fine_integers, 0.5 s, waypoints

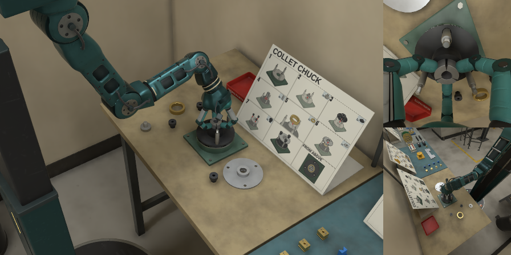R 501 -56 923, 0 0 -100, -45 89 0, 32, tips 0 -25 136, 21 12 136, -21 12 136. Base. Camera -266 -998 2101, 41 58 -70, 81 -59 -1
50140,-5633,92257,7307,-30520,-17,3219,0,-2504,13569,2072,1196,13571,-2098,1211,13571,0,0,0

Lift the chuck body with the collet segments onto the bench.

50119,-5603,93208,7324,-30603,-19,1773,0,-578,12222,-409,-243,11358,377,-274,11342,-14,0,1
